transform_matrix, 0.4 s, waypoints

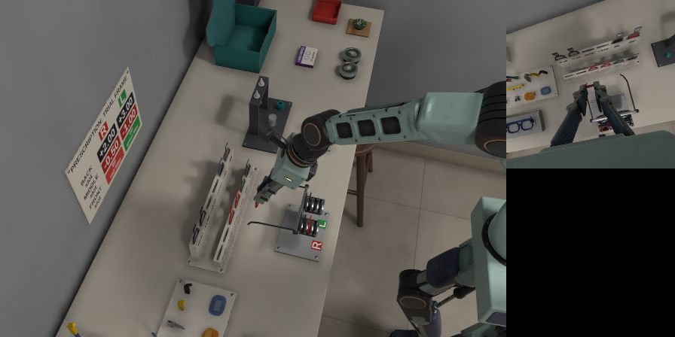R 586 -41 208, 41 -3 -91, -9 -100 0, 17. Camera 489 653 1247, 10 -59 -80, -98 -18 0
matrix: 0.909 -0.092 0.408 0.586 -0.086 -0.996 -0.033 -0.041 0.409 -0.005 -0.913 0.208; gripper: 0.017

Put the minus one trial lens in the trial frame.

matrix: 0.912 -0.092 0.400 0.460 -0.085 -0.996 -0.034 -0.097 0.402 -0.003 -0.916 0.195; gripper: 0.012
